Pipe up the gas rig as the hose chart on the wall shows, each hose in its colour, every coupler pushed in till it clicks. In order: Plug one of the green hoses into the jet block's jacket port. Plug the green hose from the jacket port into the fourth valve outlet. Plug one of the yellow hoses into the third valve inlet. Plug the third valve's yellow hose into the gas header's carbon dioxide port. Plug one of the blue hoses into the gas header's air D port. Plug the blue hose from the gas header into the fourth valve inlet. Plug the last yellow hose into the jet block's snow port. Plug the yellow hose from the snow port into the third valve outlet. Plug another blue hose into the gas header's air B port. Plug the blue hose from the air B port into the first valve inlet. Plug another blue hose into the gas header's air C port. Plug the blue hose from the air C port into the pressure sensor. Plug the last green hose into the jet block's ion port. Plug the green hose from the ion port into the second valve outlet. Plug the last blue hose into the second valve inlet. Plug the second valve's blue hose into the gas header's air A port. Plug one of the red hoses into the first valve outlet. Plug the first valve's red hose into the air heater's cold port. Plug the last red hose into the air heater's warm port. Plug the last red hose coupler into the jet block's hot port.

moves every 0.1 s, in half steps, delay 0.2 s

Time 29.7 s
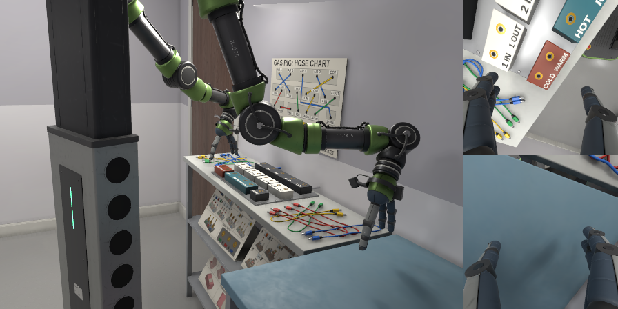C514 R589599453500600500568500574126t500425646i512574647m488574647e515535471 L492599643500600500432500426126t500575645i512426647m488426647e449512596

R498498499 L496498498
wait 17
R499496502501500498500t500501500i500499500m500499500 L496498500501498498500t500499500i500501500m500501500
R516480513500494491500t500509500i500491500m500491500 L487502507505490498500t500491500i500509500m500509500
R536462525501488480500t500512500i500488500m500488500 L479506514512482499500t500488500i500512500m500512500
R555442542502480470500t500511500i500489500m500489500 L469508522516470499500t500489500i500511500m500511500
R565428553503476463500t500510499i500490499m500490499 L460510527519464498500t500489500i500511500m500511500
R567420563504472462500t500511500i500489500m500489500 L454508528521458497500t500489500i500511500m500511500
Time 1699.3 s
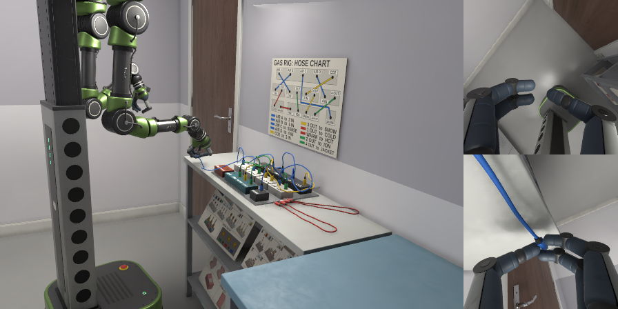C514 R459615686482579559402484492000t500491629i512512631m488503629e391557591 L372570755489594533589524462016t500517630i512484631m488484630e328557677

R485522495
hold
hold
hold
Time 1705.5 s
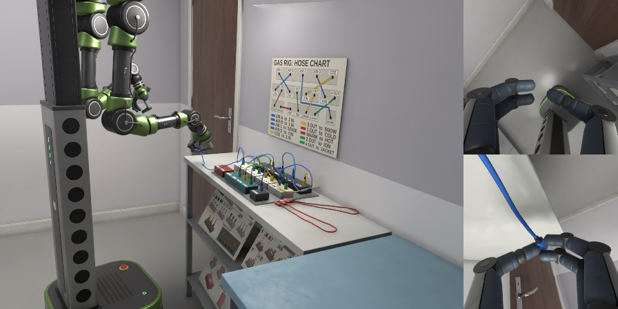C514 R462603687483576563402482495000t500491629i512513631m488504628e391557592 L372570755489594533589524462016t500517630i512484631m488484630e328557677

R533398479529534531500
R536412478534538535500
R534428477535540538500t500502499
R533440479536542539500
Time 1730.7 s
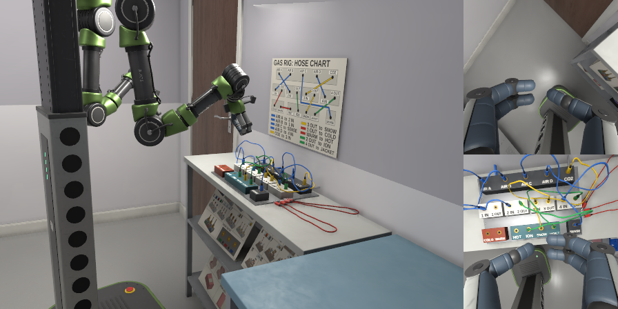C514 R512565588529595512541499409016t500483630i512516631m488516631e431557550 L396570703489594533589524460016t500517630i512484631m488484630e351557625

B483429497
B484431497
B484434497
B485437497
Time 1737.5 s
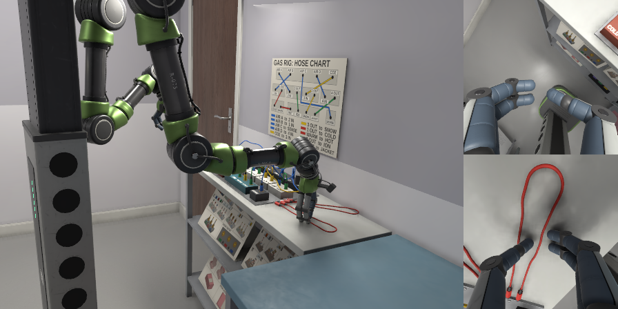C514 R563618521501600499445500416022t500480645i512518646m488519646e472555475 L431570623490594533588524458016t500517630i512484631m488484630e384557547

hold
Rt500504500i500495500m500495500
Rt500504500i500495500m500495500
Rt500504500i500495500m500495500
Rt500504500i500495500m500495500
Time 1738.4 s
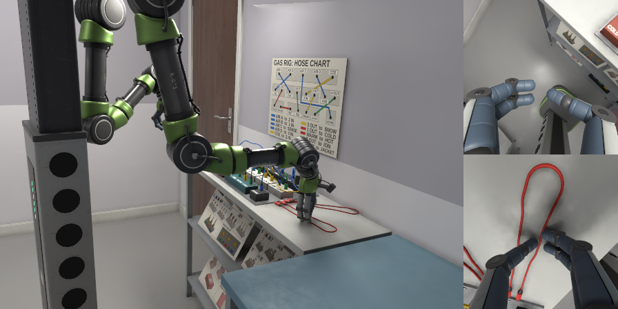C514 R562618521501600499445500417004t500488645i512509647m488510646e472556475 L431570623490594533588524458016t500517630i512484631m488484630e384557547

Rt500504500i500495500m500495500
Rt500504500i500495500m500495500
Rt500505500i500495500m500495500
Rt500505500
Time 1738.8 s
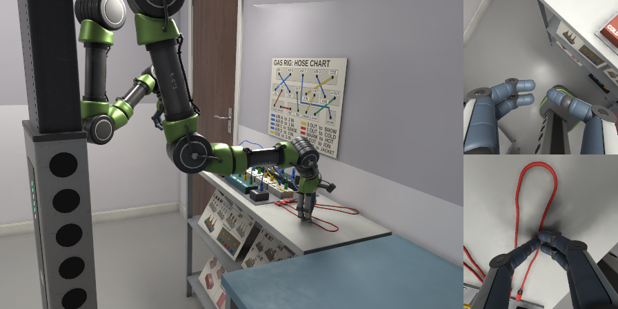C514 R562618521501600499445500417000t500492645i512504647m488504647e472556475 L431570623490594533588524458016t500517630i512484631m488484630e384557547

Rt500506500
Rt500505498i500494498m500495498
Rt500510495i500491495m500491496
Rt500515492i500487493m500487494
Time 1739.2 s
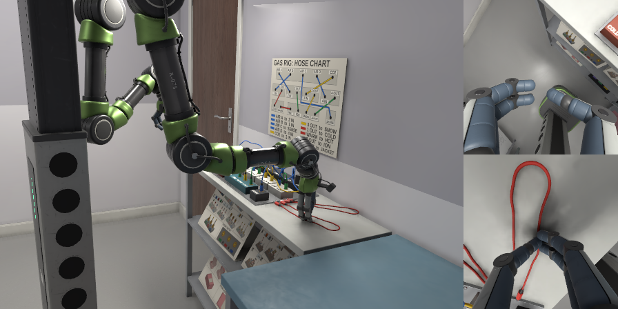C514 R563618521502600499445500417000t500494647i512503648m488503648e472555475 L431570623490594533588524458016t500517630i512484631m488484630e384557547

Rt500515492
hold
hold
hold
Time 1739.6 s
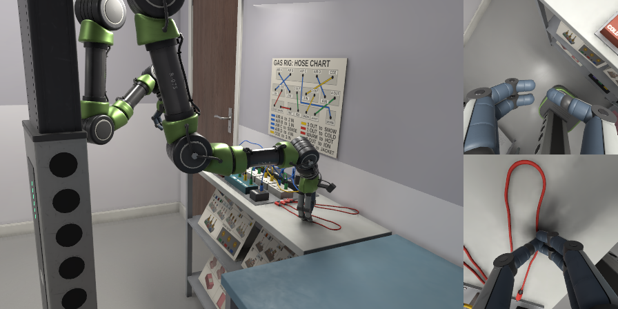C514 R562618521501600499445500417000t500496645i512501647m488501647e472556475 L431570623490594533588524458016t500517630i512484631m488484630e384557547

hold
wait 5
R486502493500498500500
R469502486
R449502476
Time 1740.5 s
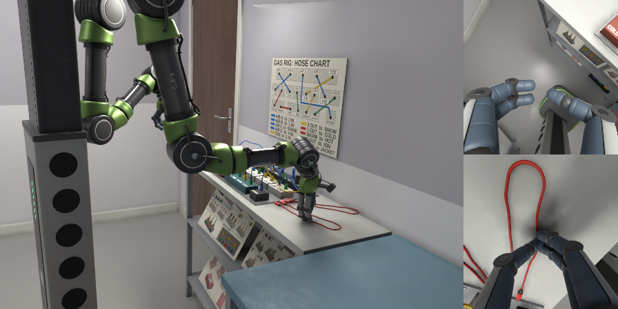C514 R562618521501600499445500416000t500496645i512501647m488501647e472556475 L431570623490594533588524458016t500517630i512484631m488484630e384557547

R437500470500498500500
R428500465500496500500
R426500465
R425500466500496500500
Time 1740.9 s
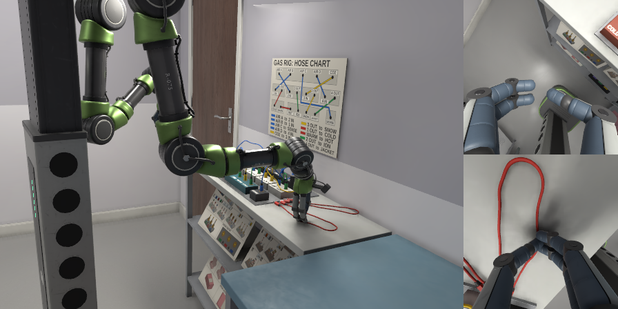C514 R557618518502600499446500416000t500496645i512501647m488501647e466557473 L431570623490594533588524458016t500517630i512484631m488484630e384557547

R425500466
R426500465500496500500
R426500465
R426500465
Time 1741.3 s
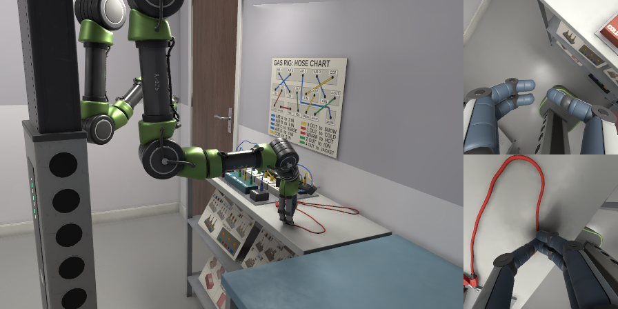C514 R545618513502600499448500415000t500496645i512501647m488501647e454558468 L431570623490594533588524458016t500517630i512484631m488484630e384557547

R427500467499498502500
R437500470
R451500477
R470500485500498500500
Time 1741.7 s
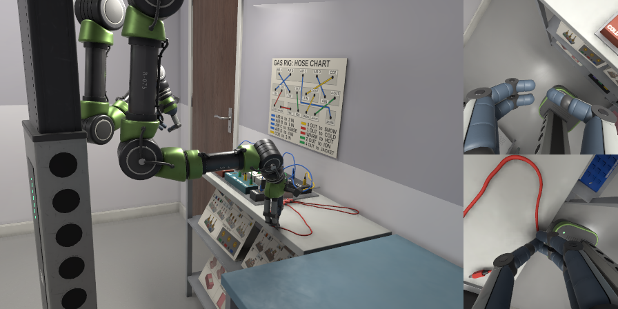C514 R532618507502600499449500414000t500496645i512501647m488501647e439556463 L431570623490594533588524458016t500517630i512484631m488484630e384557547

hold
hold
R498498499
hold
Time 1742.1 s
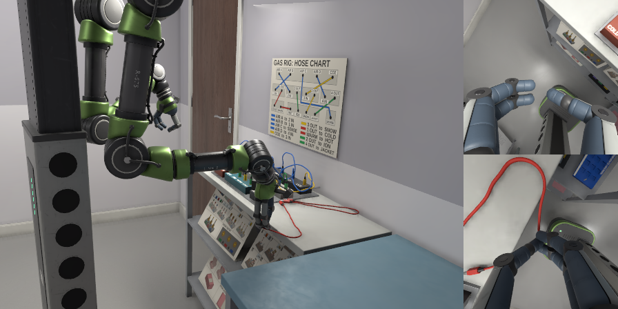C514 R527618504502600499450500414000t500496645i512501647m488501647e436556462 L431570623490594533588524458016t500517630i512484631m488484630e384557547

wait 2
R498496499t500513494
R498494499t500506496i500496497m500496497
R498492499t500493499i500508499m500509499
R498490499t500485500i500517500m500517500
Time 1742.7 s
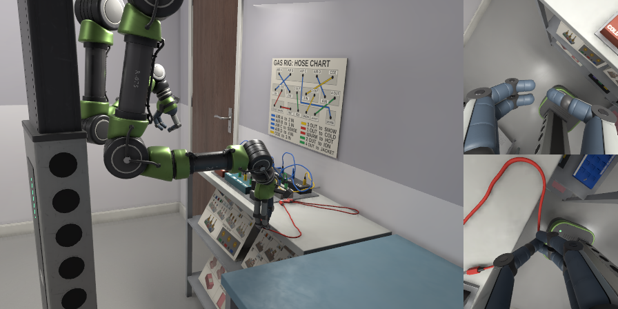C514 R527618504502600499450500414000t500496645i512501647m488501647e436556462 L431570623490594533588524458016t500517630i512484631m488484630e384557547

R498490499t500485501i500516500m500517500
R498492499i500512501m500512501
hold
hold
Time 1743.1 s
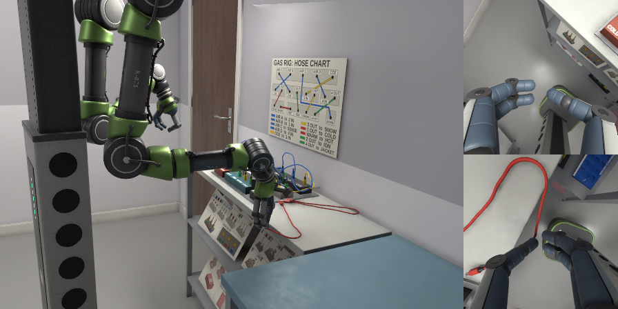C514 R527617504502600499450500414012t500485645i512513646m488513646e435556462 L431570623490594533588524458016t500517630i512484631m488484630e384557547

hold
R507498495i500501500
R513498491
R516502490
R513506493
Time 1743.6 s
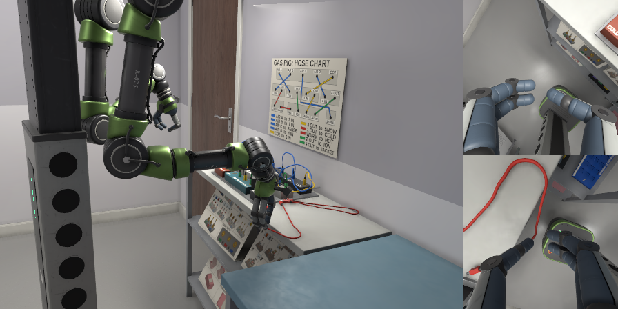C514 R527616504502600499450500414021t500480646i512519647m488519647e436556462 L431570623490594533588524458016t500517630i512484631m488484630e384557547

R506512496
R501516498
R496514498
R496510495
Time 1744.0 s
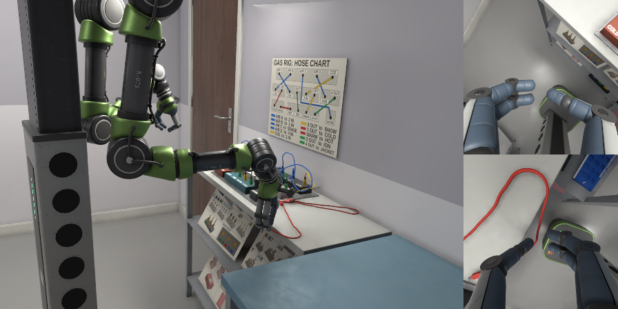C514 R529617503502600499450500414021t500480646i512519647m488519647e437556463 L431570623490594533588524458016t500517630i512484631m488484630e384557547

R492508494
R491508491
R492506494
hold
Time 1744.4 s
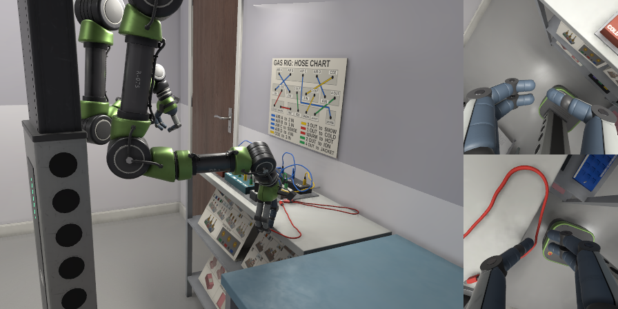C514 R529619503502600499450500414022t500480646i512519647m488519647e436556463 L431570623490594533588524458016t500517630i512484631m488484630e384557547

hold
hold
R500500500t500504500i500496500m500495500
Rt500505500i500495500
Rt500505500i500495500m500494500
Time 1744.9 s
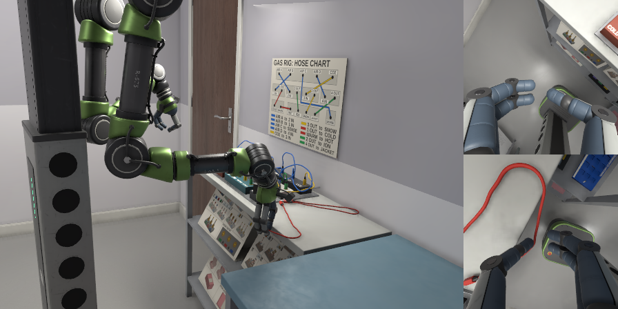C514 R528620502502600499450500414022t500480646i512519647m488519647e436556463 L431570623490594533588524458016t500517630i512484631m488484630e384557547

Rt500505500i500495500m500494500
Rt500505500i500495500m500494500
Rt500505500i500495500m500494500
Rt500505500i500494500m500494500
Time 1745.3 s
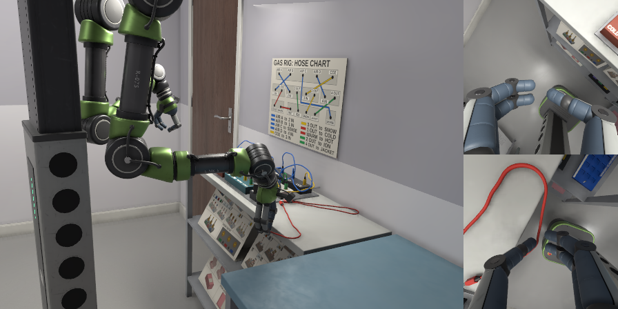C514 R528620502502600499450500414011t500485646i512514647m488513647e436556463 L431570623490594533588524458016t500517630i512484631m488484630e384557547

Rt500505500i500494500m500494500
Rt500505500i500494500m500494500
Rt500506500i500494500m500494500
Rt500507499i500493499
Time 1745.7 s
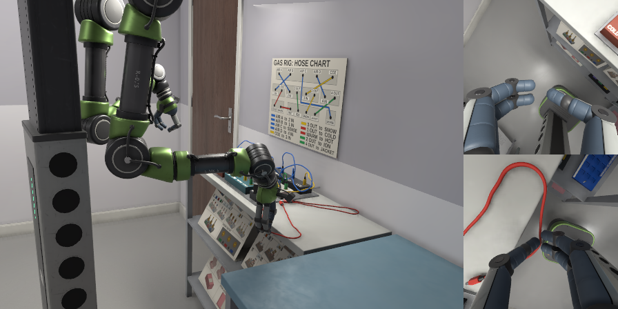C514 R528620502502600499450500414000t500491646i512508647m488506647e436556463 L431570623490594533588524458016t500517630i512484631m488484630e384557547

Rt500504498i500496498m500496498
Rt500510496i500492497m500491496
Rt500515493i500488495m500487494
Rt500517492i500486494m500485494
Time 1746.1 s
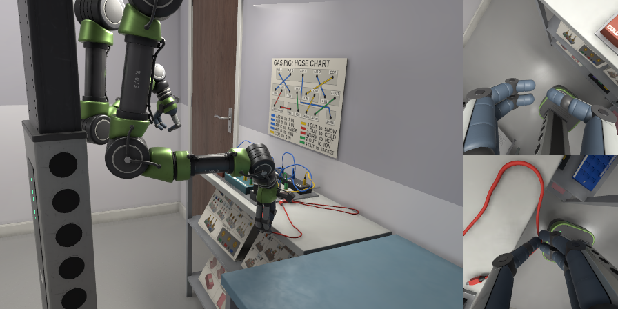C514 R528620502502600499450500414000t500492647i512506648m488505649e436556463 L431570623490594533588524458016t500517630i512484631m488484630e384557547

hold
Rm500486493
hold
R500496500
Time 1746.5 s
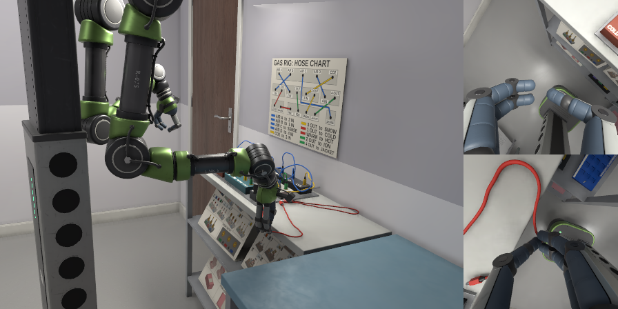C514 R528620502502600499450500414000t500493647i512503647m488503648e436556463 L431570623490594533588524458016t500517630i512484631m488484630e384557547

R500490500
R504478502
R506464505
R514450512
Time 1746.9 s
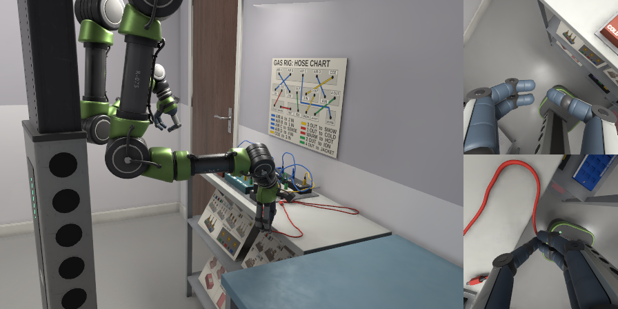C514 R528620502502600499450500414000t500493647i512503647m488503648e436556463 L431570623490594533588524458016t500517630i512484631m488484630e384557547

R520438522
R525434526
R524438528
R519454521
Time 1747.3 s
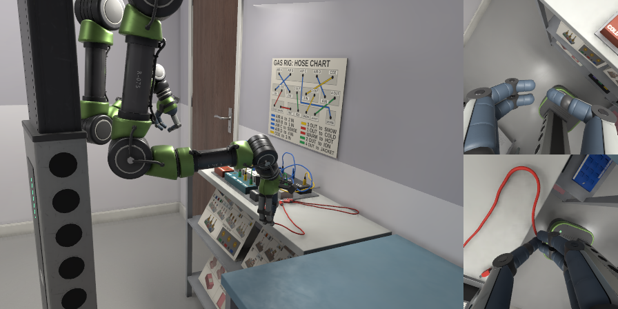C514 R531611505502600499450500414000t500493647i512503647m488503648e440557463 L431570623490594533588524458016t500517630i512484631m488484630e384557547

R512472513
hold
hold
hold
